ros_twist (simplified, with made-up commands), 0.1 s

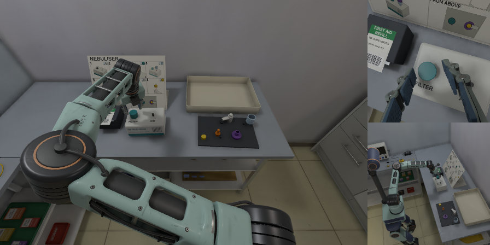R 562 391 147, 34 23 -91, 57 -82 1, 55. Head 1 49. Camera -2 137 690, 66 1 -75, 2 -100 0

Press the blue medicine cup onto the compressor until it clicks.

twist: {linear: {x: 0.007, y: -0.232, z: 0.074}, angular: {x: -0.04, y: 0.02, z: -0.29}}
gripper: {position: 0.062}
head: {pan: 0.00, tilt: 0.00}
